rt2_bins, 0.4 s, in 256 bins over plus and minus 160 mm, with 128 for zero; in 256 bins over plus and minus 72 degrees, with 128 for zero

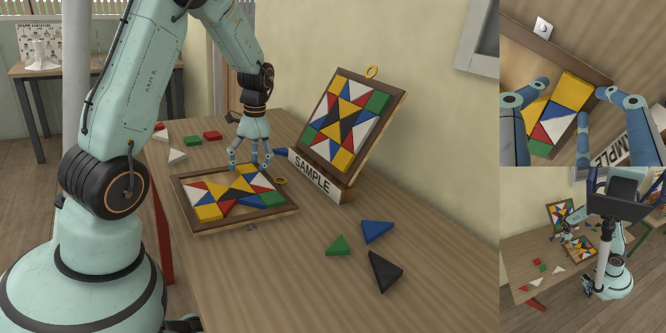R 351 211 861, 0 1 -100, 100 0 0, 66, tips 0 -64 147, 26 16 147, -26 15 147. Base. Camera -18 -606 1323, 36 81 -47, 92 -39 2

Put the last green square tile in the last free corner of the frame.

0 117 160 145 128 128 148 136 128 128 128 128 128 128 128 128 128 128 128 128
